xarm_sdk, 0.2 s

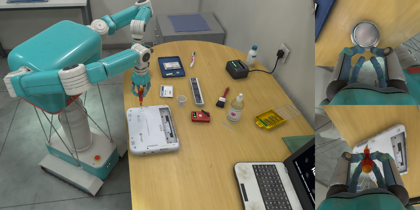R 478 18 883, 0 0 -100, 81 -58 0, 17, tips 0 -15 122, 14 0 122, 0 15 122, -16 0 122. L 313 290 840, 0 0 -100, 57 -82 0, 22, tips 0 18 123, 18 0 123, 0 -18 123, -18 0 123. Base. Camera 921 -764 1674, -30 65 -69, 90 44 3
right.set_servo_cartesian([478.3, 18.2, 882.9, 179.8, 0.0, 54.6])
right.set_gripper_position(112)
right.move_thumb(0.0, -15.5, 121.5)
right.move_index(13.9, 0.0, 122.1)
right.move_middle(0.0, 14.5, 122.1)
right.move_ring(-16.2, 0.0, 122.1)
left.set_servo_cartesian([313.3, 290.0, 839.9, -179.8, -0.1, 34.6])
left.set_gripper_position(147)
left.move_thumb(0.0, 17.7, 123.4)
left.move_index(17.8, 0.0, 122.9)
left.move_middle(0.0, -17.5, 123.4)
left.move_ring(-18.0, 0.0, 123.1)
base.move(0.0, 0.0, 0.0)

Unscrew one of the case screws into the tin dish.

right.set_servo_cartesian([477.7, 18.1, 882.5, 179.3, 0.5, 26.6])
right.set_gripper_position(13)
right.move_thumb(0.0, 14.1, 97.8)
right.move_index(-25.1, 7.0, 85.1)
right.move_middle(5.0, -25.5, 84.1)
right.move_ring(22.7, 8.0, 88.1)
left.set_servo_cartesian([313.3, 290.0, 840.1, -179.9, -0.1, 34.6])
left.move_thumb(0.0, 17.2, 123.5)
left.move_index(17.7, 0.0, 122.9)
left.move_middle(0.0, -17.8, 123.5)
